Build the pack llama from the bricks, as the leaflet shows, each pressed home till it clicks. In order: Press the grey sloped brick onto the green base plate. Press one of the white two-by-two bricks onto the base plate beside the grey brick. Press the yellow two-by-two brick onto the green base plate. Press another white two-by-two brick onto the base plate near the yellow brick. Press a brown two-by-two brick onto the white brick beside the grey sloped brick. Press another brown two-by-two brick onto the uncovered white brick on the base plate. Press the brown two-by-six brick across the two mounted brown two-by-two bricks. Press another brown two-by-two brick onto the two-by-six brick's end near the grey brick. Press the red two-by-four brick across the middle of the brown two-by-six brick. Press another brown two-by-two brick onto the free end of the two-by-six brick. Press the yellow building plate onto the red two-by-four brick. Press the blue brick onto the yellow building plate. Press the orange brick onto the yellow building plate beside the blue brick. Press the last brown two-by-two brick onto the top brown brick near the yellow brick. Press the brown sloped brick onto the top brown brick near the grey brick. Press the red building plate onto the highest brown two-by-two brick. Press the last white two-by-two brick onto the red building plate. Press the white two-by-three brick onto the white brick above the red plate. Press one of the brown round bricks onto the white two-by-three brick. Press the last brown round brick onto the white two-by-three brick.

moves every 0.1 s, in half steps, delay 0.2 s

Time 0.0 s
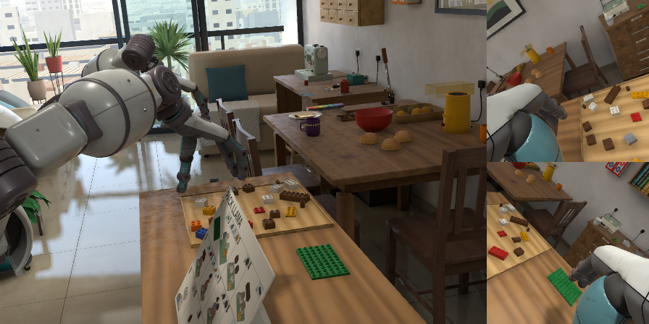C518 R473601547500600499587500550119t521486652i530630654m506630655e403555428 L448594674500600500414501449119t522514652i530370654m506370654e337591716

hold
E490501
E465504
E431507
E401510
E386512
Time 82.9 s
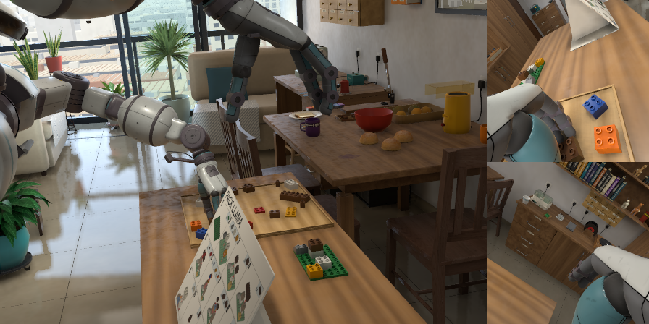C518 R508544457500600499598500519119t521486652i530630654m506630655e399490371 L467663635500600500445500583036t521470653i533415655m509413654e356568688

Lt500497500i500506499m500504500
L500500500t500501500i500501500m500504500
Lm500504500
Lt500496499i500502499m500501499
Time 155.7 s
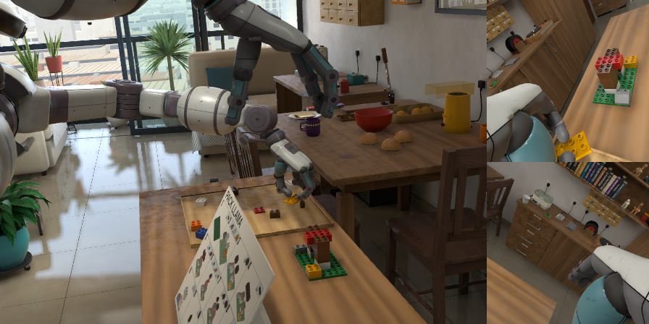C518 R508545457500600499598500519119t521486652i530630654m506630655e399490371 L527647622500600499418500557008t524463634i527426636m509445579e402575674

L514486418497536501500e552510464
L512492417497536501500e553510461
L514492418499536502500t501494498i501506497
L513492415499536502500
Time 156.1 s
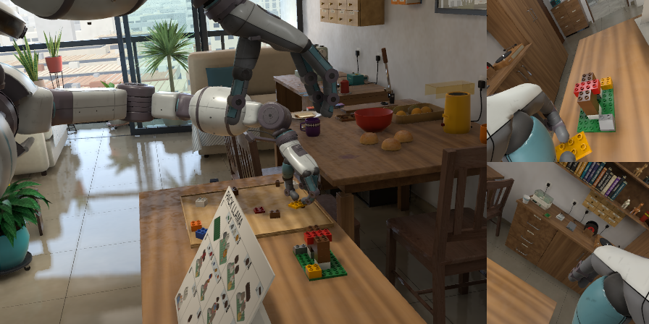C518 R508545457500600499598500519119t521486652i530630654m506630655e399490371 L530643603499600498439501579008t524463634i527426636m509445579e412577668

L513496411499536502500t501493497i501507496
L514498407497536501500t501492497e561508444
L514500407498534499500i502508496
L514504416500528500500t501491497i502509496
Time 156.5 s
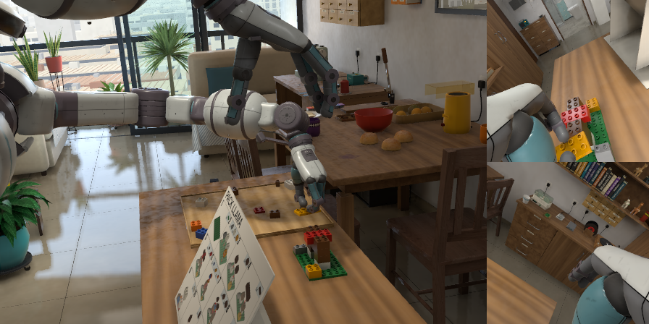C518 R508545457500600499598500519119t521486652i530630654m506630655e399489371 L533642585497600498462501592008t524463634i527426636m509445579e424580658

L511508428499522502500t501491496
L507512452499514502500t501492497i501508496
L503516475t501493497i501507496
L502510492t501495498i501505497
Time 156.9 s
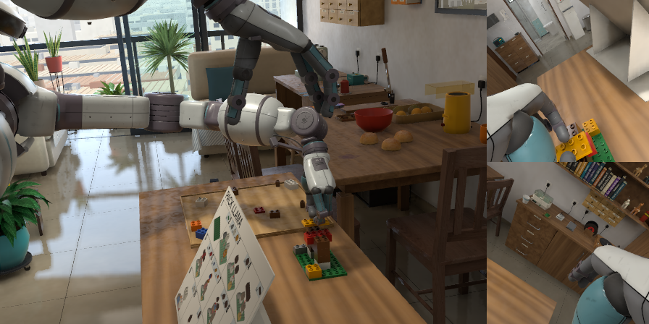C518 R508545457500600499598500519119t521486652i530630654m506630655e399490371 L536643568496600498480502598008t524463634i527426636m509445579e436582646

hold
hold
hold
L500500500501500498500
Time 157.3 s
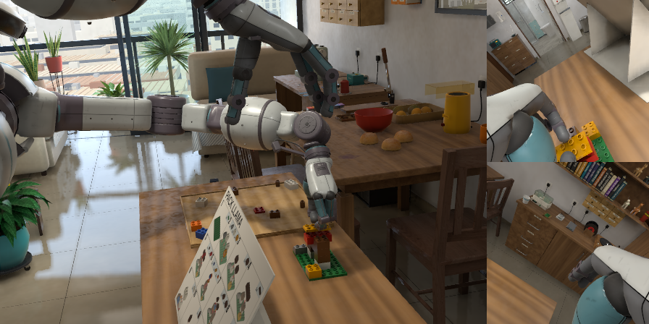C518 R508545458500600499598500519119t521486652i530630654m506630655e399490371 L536645566496600498481502598008t525463634i527426636m509445579e438583643

L498504499504500495500
L496506500505500494500e498488508
L498508499504500495500e498492504
L502508496e501500498
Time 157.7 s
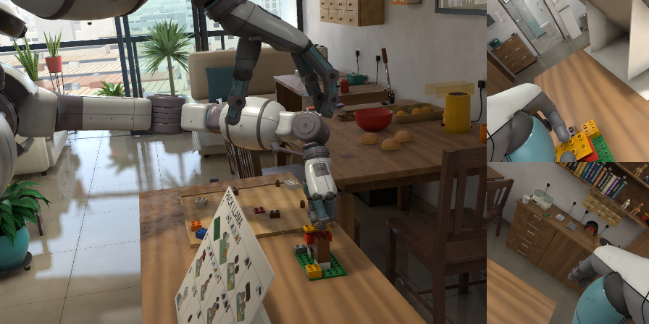C518 R508545457500600499598500519119t521486652i530630654m506630655e399490371 L536645566498600499481501598008t525463634i527426636m509445579e437583644

L503512495
L503512497
L503510499
L500512500
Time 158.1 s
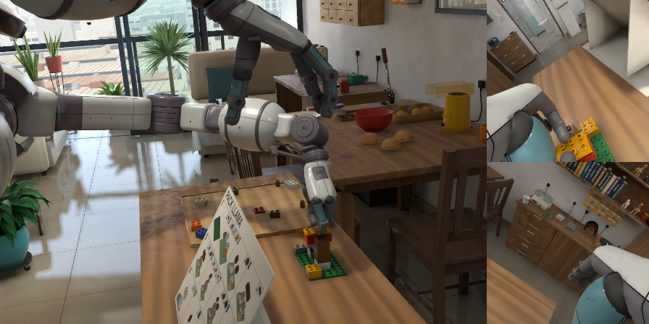C518 R508545457500600499598500519119t521486652i530630654m506630655e399490371 L536647566500600501481499598008t525463634i527426635m509445579e437583644

L497516501
L497520501t500493498i501506498
L497524501t500492498
L497528501t500491497i501508497
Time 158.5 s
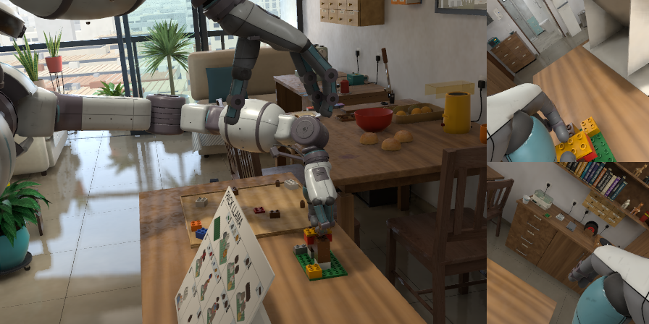C518 R508544457500600499598500519119t521486652i530630654m506630655e399490371 L536648566500600501481499598008t525464633i527426635m509445579e437583643

L497528501t500490497i501509497
L497532501
L497534501
hold
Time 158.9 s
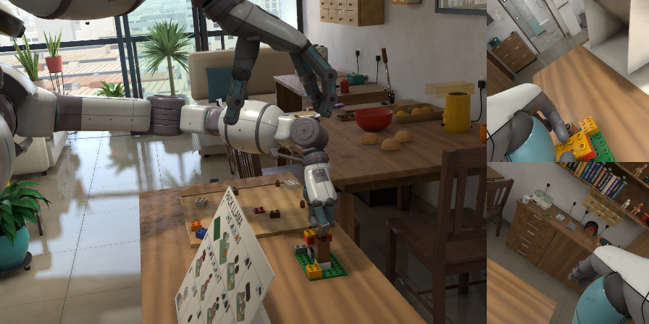C518 R508544457500600499598500519119t521486652i530630654m506630655e399490371 L536649566500600501481499598008t524464633i527426634m509445579e437584643

R506502501 L502504501
hold
hold
hold
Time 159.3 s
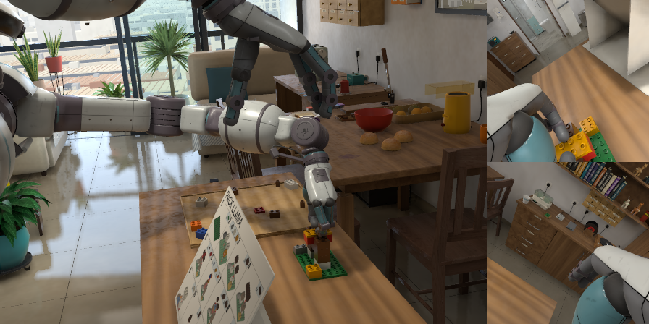C518 R508545457500600499598500519119t521486652i530630654m506630655e399490371 L536648566499600501481499598008t524464634i527426635m509445579e438584643

hold
R502502501
L502502501t501490496
hold
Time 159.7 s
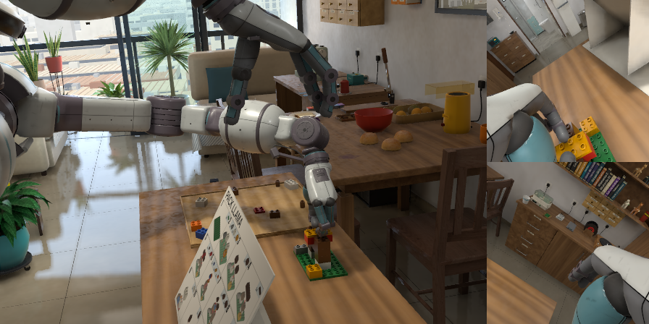C518 R508544457500600499598500519119t521486652i530630654m506630655e399490371 L536648566500600501481499598008t524463634i527426635m509445579e437584643

hold
L500502500
L500500500
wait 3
R500500500
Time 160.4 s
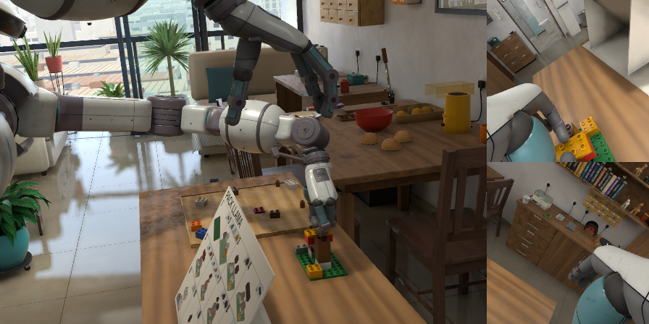C518 R508545457500600499598500519119t521486652i530630654m506630655e399490371 L536648566500600501481499598008t524463634i527426636m509445579e437584643

L500502500t500494498i501505498
L497504501t500499500i500501500
Lt500501500i500499500
L497506501
Lt500502500i500498500
hold
Lt500507501i499494501
Lt500510500i498487500m500501506
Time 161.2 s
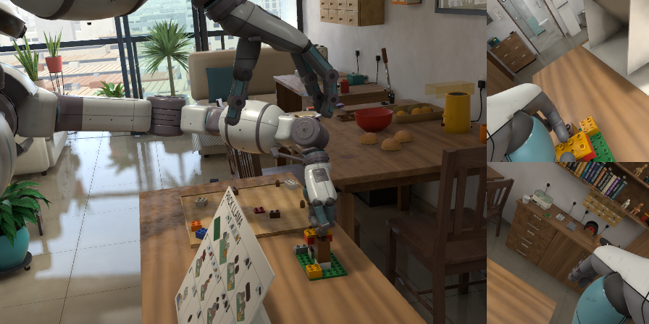C518 R508545457500600499598500519119t521486652i530630654m506630655e399490371 L536648566500600501481499598009t524464634i527426635m509445579e437584643

Lt501511501i498485500m500502509
L500502500t500504499i499491499m500502509
Lt500498499m500500507
Lt500495499i500501500m500499505
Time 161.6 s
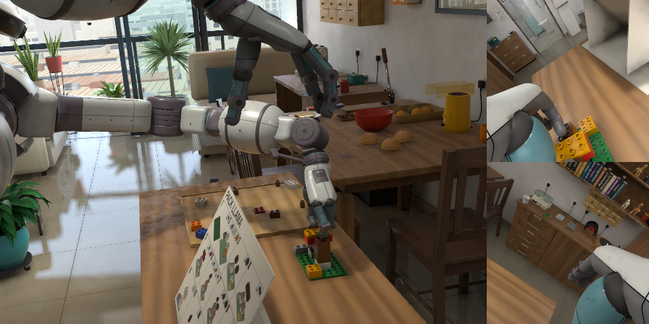C518 R508545457500600499598500519119t521486652i530630654m506630655e399490371 L536649566500600501481499598025t525474634i525413635m509446586e437584643

Lt500496500i500502501
Li500503501
hold
Li500501500m500500501
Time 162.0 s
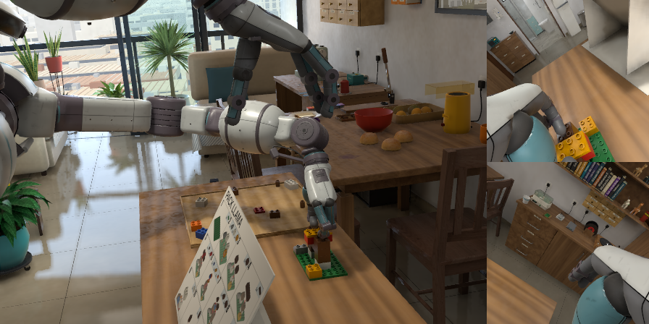C518 R508545457500600499598500519119t521486652i530630654m506630655e399490371 L536649566500600501481499598020t524470633i525413635m509446592e437584644

hold
L500500500
L500496500
L500488500
L500478500
L500466500
L500464500498500499500
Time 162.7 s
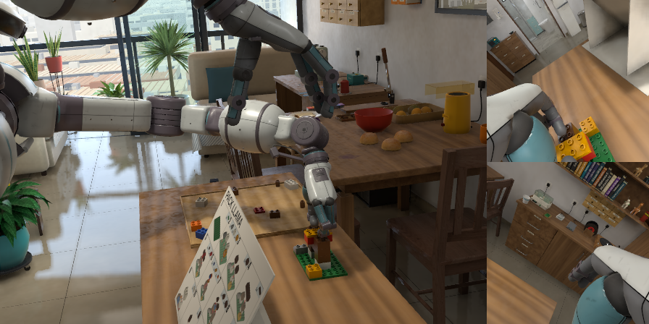C518 R508545457500600499598500519119t521486652i530630654m506630655e399490371 L536648566500600501481499598019t524469633i525414635m509446593e437584644

L500472500
L497488501
L500494500
hold
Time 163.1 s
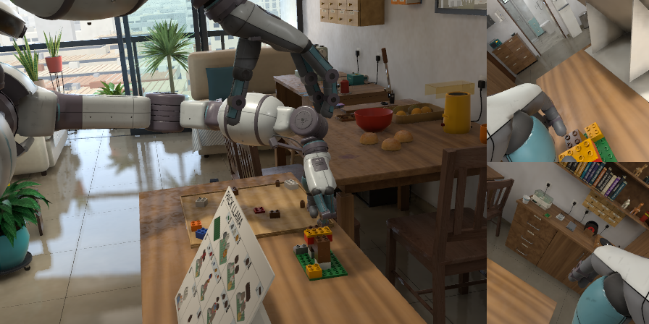C518 R508545457500600499598500519119t521486652i530630654m506630655e399490371 L536641566500600500481500598019t524469633i525414635m509446593e437582645

hold
hold
Lt500501501i500499502
Lt500506509i500491511m499499510
Lt500521518i501475518m498489535
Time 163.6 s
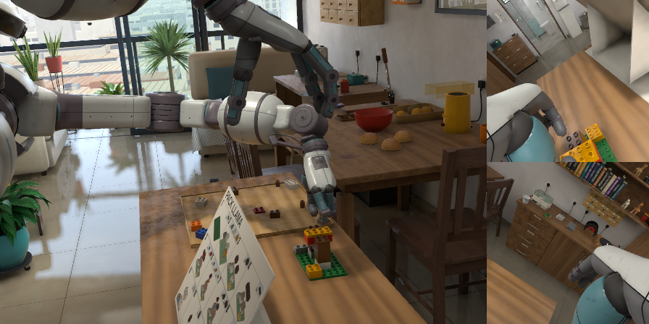C518 R508545457500600499598500519119t521486652i530630654m506630655e399490371 L536640566500600500481500598019t524469633i525414635m509446593e437581645

Lt502535517i505464515m499456555
Lt501531510i507472507m501430547
Lt498523500i507487500m502439523
Lt496511498i504494499
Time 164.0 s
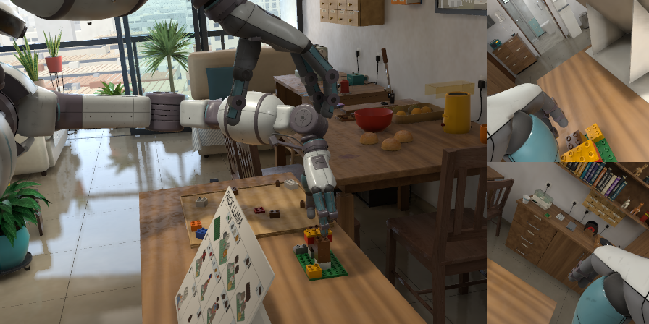C518 R508545457500600499598500519119t521486652i530630654m506630655e399490371 L536640566500600500481500598060t525490651i526387654m507433631e437581645

Lm501488499
hold
Lt499497501i501501501m500501500
L497496501t500491501i500506501m500505500
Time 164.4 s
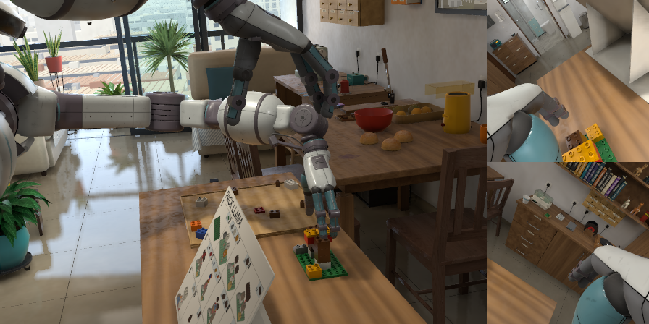C518 R508545457500600499598500519119t521486652i530630654m506630655e399490371 L536640566500600500481500598119t522514652i533370654m509371654e437581645

L493490506t500488501i500510501m500509500
L483484512500496500500t500488500i500510500m500510500
L471484520500494500500t500489500m500511500e473484534
L459486527500492500500t500490500i500506499m500511500
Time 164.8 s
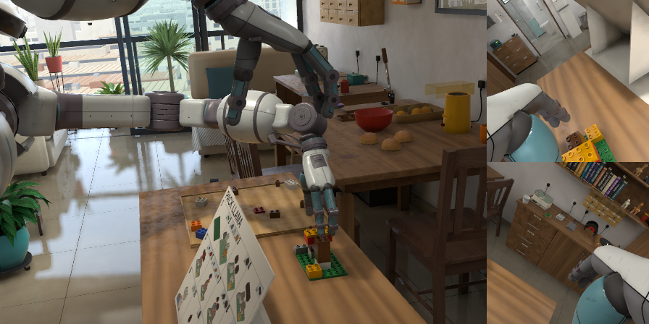C518 R508545457500600499598500519119t521486652i530630654m506630655e399490371 L535639566500600500481500598104t522503653i533380656m509378654e436581645

L447488533500490500500t500489500i500507499m500511500
L439494538500488500500t500489500i500510500m500511500
L434496542500486500500t500489500i500510500m500511500
L431502545499484502500t500490500i500511500m500511500e428490561
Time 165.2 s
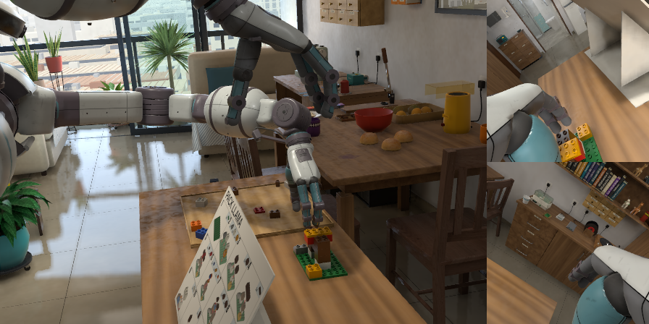C518 R508545457500600499598500519119t521486652i530630654m506630655e399490371 L526636572500600501475500597079t522490653i533390654m509392654e429578654

L429506544499482502500t500491500i500511500m500510500e424488560
L429508544499484502500t500492500i500511500m500510500e422490554
L429508544499484502500t500499500i500506500m500505500
L429510544499482502500t500498500i500505500m500504500
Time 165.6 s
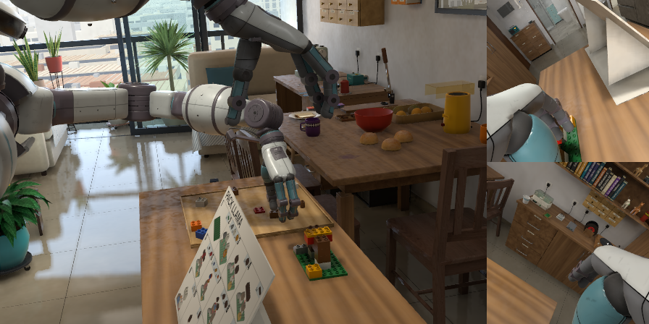C518 R508545457500600499598500519119t521486652i530630654m506630655e399490371 L511637581500600501463500593053t522478653i533403655m509406654e414577667

L430514542500482500500t500498500i500504500
L432514543500482500500t500501500i500501500m501500500
L432514543499484502500t500496500i500502500m500502500
L432516543499484502500t500499500m500501500
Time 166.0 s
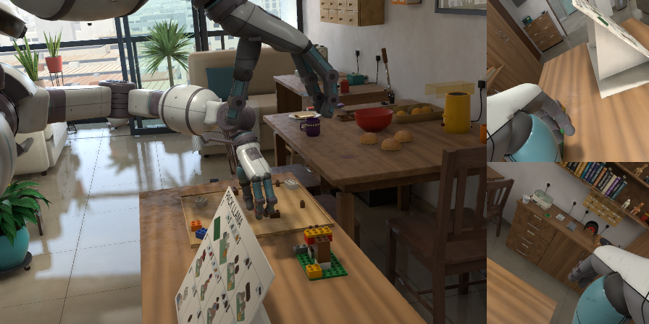C518 R508545457500600499598500519119t521486652i530630654m506630655e399490371 L498639589501600500453500588045t522475653i533410655m509411654e396575677

L431518545499484502500t500497500e417484528
L432518543500482500500t500499500e416480525
L432518543500484500500
L432522541500484500500
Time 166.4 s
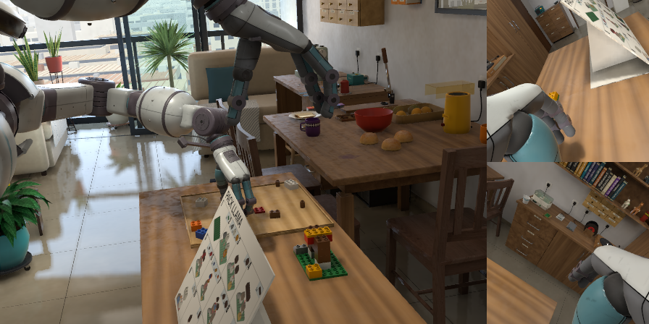C518 R508545457500600499598500519119t521486652i530630654m506630655e399490371 L482642600500600500441500581041t522473653i533412655m509412654e379573684

L434522542499486502500
L439524538499486502500
L447526533500488500500
L459524527500492500500
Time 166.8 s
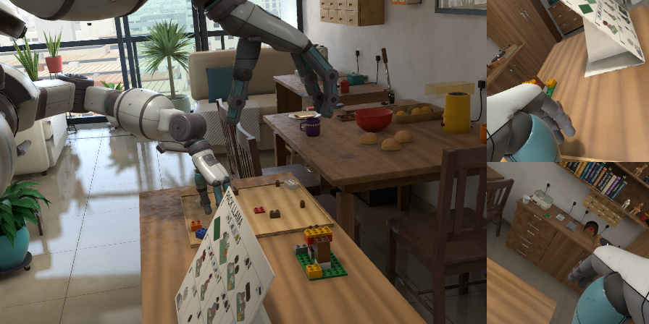C518 R508545457500600499598500519119t521486652i530630654m506630655e399490371 L468647608500600500432500574041t522473653i533412655m509412654e361570688

L466522522502494501500
L475520515
L485518509
L493512506
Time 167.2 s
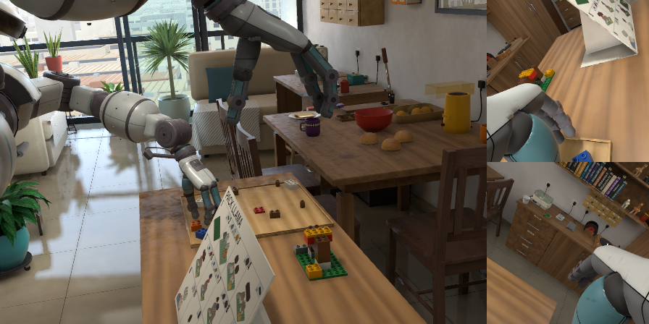C518 R508545457500600499598500519119t521486652i530630654m506630655e399490371 L459652614500600500428500569041t522473653i533412655m509412654e349567688

hold
hold
L501500498
L503508499
L503518499
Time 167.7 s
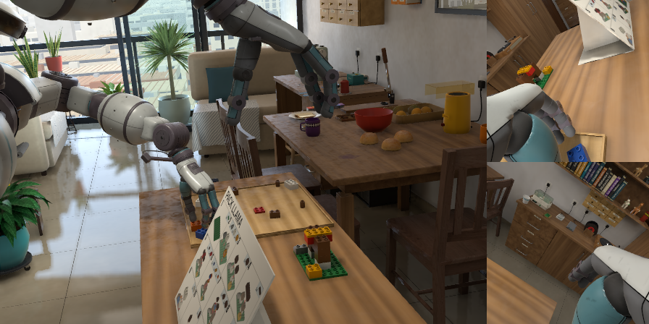C518 R508545457500600499598500519119t521486652i530630654m506630655e399490371 L458654615500600500428500569041t522473653i533412655m509412654e347567689

L504530500497498501500
L504538500
L502534501
L500524500
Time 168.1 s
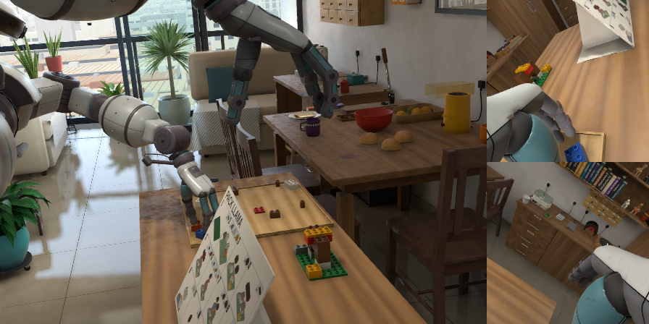C518 R508545457500600499598500519119t521486652i530630654m506630655e399490371 L458657614500600500428500569041t522473653i533412655m509412654e349568688

hold
hold
hold
Lt499496500i500504500m500503500
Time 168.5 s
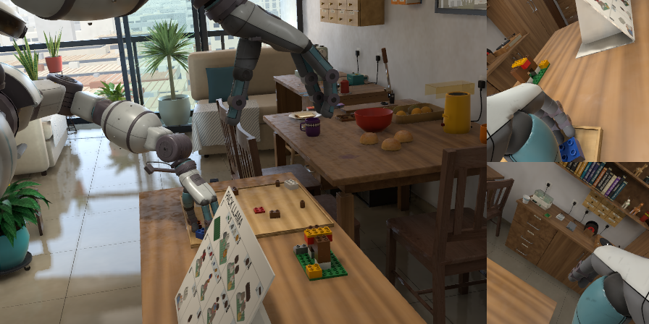C518 R508545457500600499598500519119t521486652i530630654m506630655e399490371 L459662614500600499427500569041t522473653i533412655m509412654e350570688

Lt499495500i500505500m500504500
Lt500495500i500505500m500504500
Lt500495500i500505500m500505500
Lt500496500i500505500m500504500
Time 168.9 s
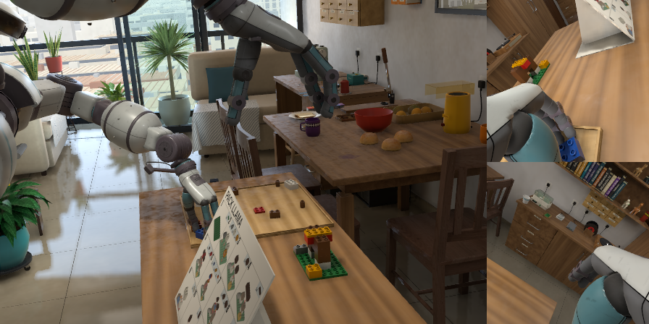C518 R508545457500600499598500519119t521486652i530630654m506630655e399490371 L459662614500600499427500569033t521469653i533416655m509415654e350570688

Lt500501500i500501500m500505500
Lt501491498i500504499m500503499
L500500500t502480494i499509497m499507497
Lt503471491i499513496m499510495
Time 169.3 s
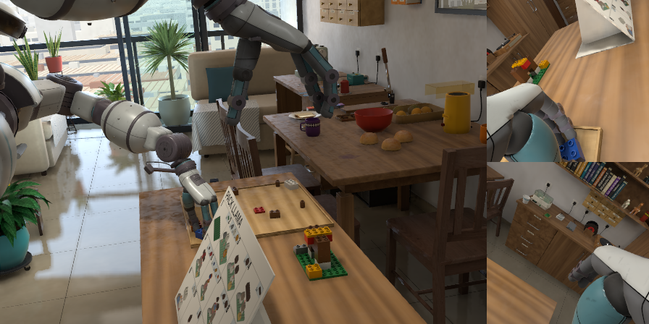C518 R508545457500600499598500519119t521486652i530630654m506630655e399490371 L459662614500600499427500569030t521468654i533419655m509419655e350570688

Lt502474491
Lt502474492i498514496m500512496
hold
Lt503474492
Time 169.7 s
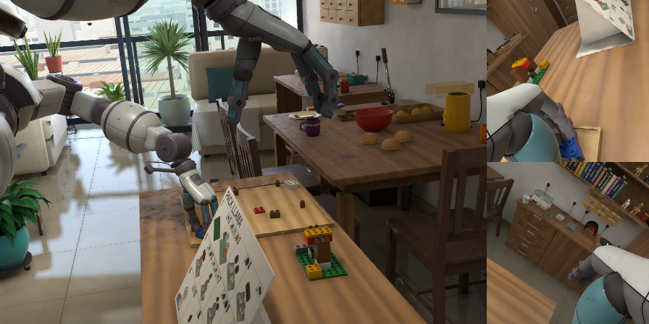C518 R508545457500600499598500519119t521486652i530630654m506630655e399490371 L459662614500600499427500569026t521465653i534419655m509418654e350570688

hold
hold
L500488500
L506472496500498500500
L525456483500490500500
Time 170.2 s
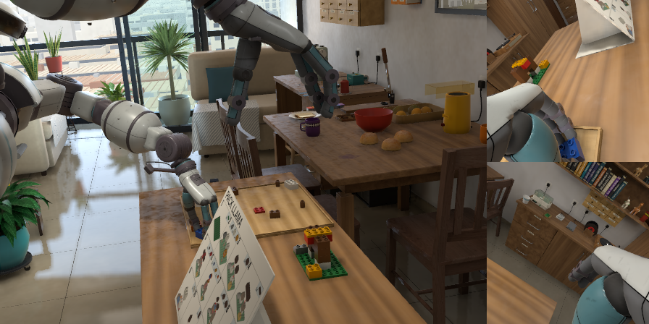C518 R508545457500600499598500519119t521486652i530630654m506630655e399490371 L459662614500600499427500569026t521465653i534419655m510418654e350570688

L549448465500482500500e540500499
L569448450500474500500e566506495
L584454442500468500500
L590460438500464500500
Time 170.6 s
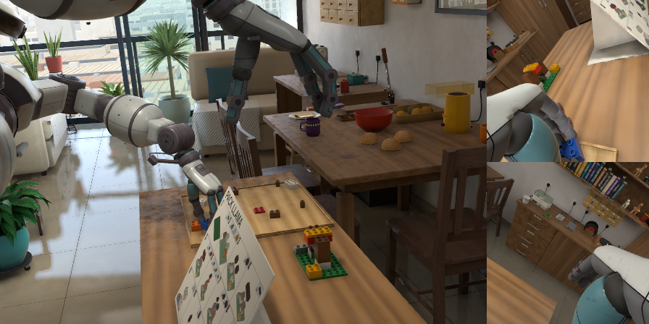C518 R508545457500600499598500519119t521486652i530630654m506630655e399490371 L465653610500600499421500562026t521465653i534419655m510418654e353570688

L593464437501462498500
L591468436501462498500
L589470436501462498500
L588474437501462498500e612524457
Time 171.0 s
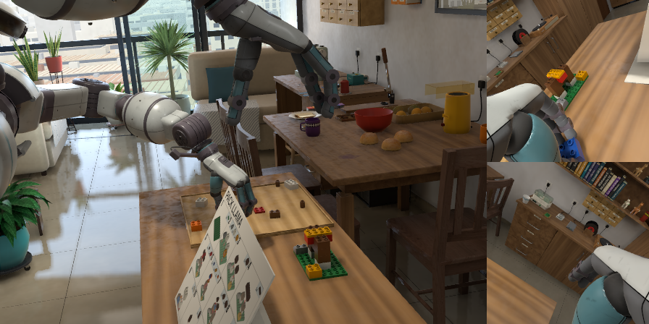C518 R508545457500600499598500519119t521486652i530630654m506630655e399490371 L484645597500600499408500540026t521465653i534419655m510418654e373574685

L591478436501464498500e613520451
L594480435501464498500e618520440
L595482434501464498500e618522431
L595486434503464499500e615520423
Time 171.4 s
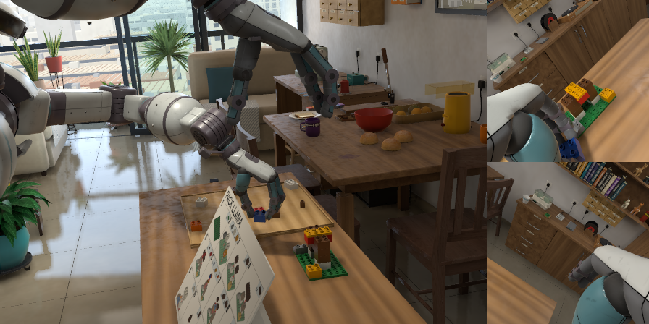C518 R508545457500600499598500519119t521486652i530630654m506630655e399490371 L503639584500600499401500514026t521465653i534419655m510418654e396579676

L594488435503466497500e608516418
L581496443502472496500e590512425
L564506452501480498500
L542512471
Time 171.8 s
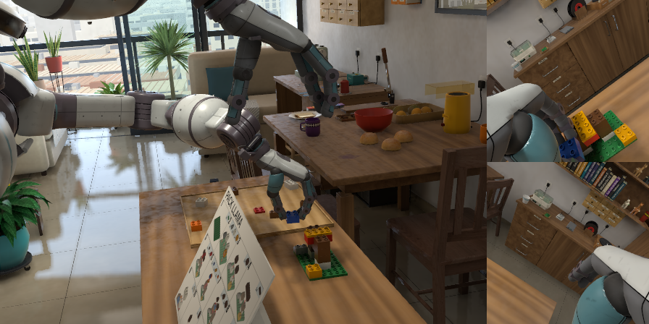C518 R508545457500600499598500519119t521486652i530630654m506630655e399489371 L523636571501600499401501489026t521465653i534419655m510418654e420582661

L523514484
L509512495
Lt504474492m499513495
hold
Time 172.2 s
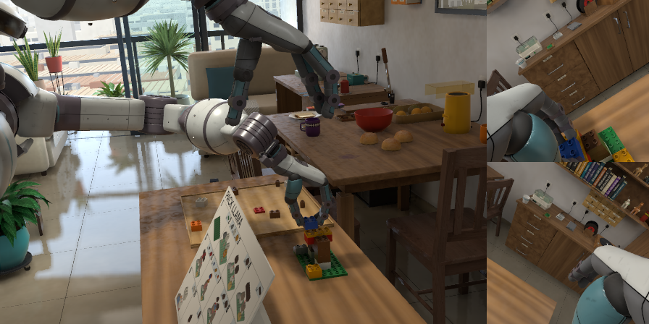C518 R508545457500600499598500519119t521486652i530630654m506630655e399490371 L531638565501600500402501483026t521465653i534419655m510418654e430585651

hold
L500502500
L500504500501500498500
L501508503502502496500
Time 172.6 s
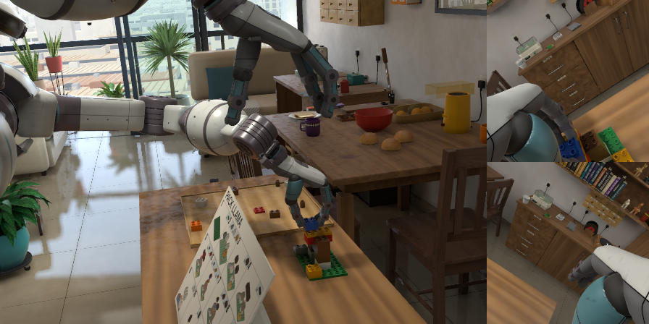C518 R508545457500600499598500519119t521486652i530630654m506630655e399490371 L531638565502600500401502483026t522465653i534419655m509419654e430585651

L501510503
L503510503
L505510503
L505510503
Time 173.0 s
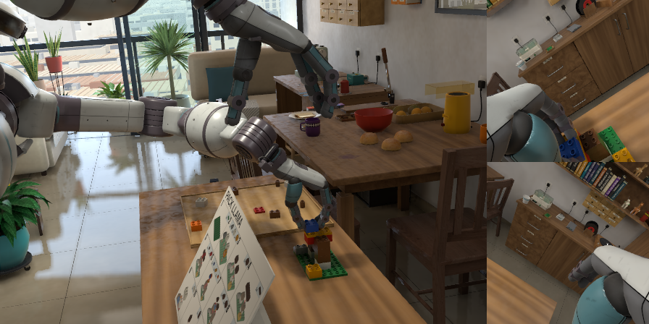C518 R508545457500600499598500519119t521486652i530630654m506630655e399490371 L531640565503600500401504484026t522465653i534419655m509419654e430586651

L502512501
L500514500
L500518500
L499522502
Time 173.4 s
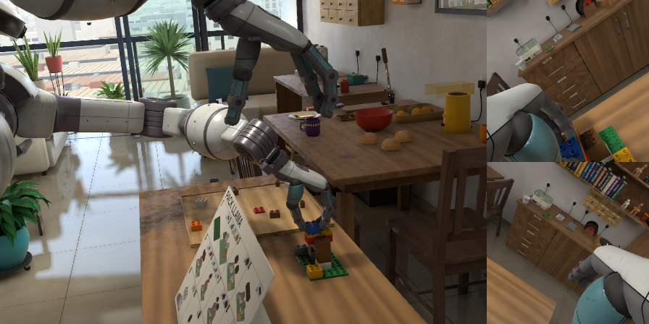C518 R508545457500600499598500519119t521486652i530630654m506630655e399490371 L532641566504600500401504484026t522465653i534419655m509419654e430587651

L501524503
L502526501
hold
L502502501
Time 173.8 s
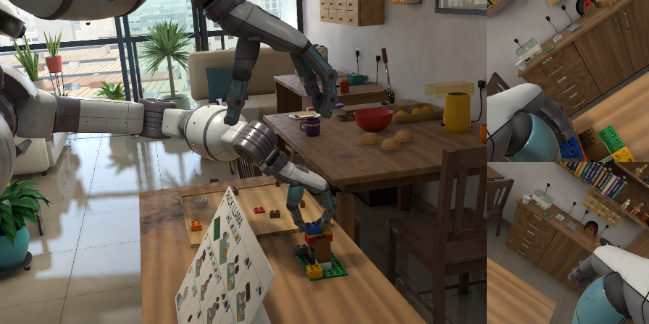C518 R508545457500600499598500519119t521486652i530630654m506630655e399490371 L532642566504600500401504484026t522465653i534419654m509419654e429587651

L500502500
hold
hold
hold
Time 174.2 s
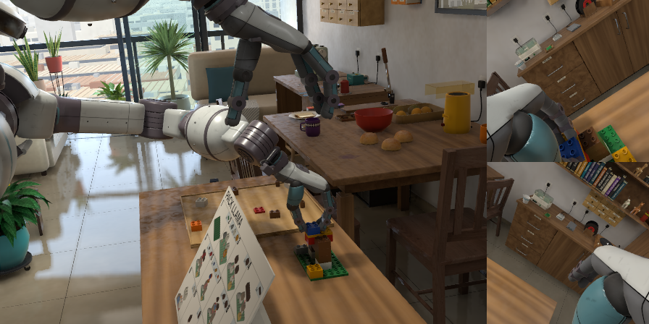C518 R508545457500600499598500519119t521486652i530630654m506630655e399490371 L532642566504600500401504484026t522465653i533419655m509419654e429588651

hold
hold
Lt502475492i498513496m499511496
Lt501488497i499506498m499505498
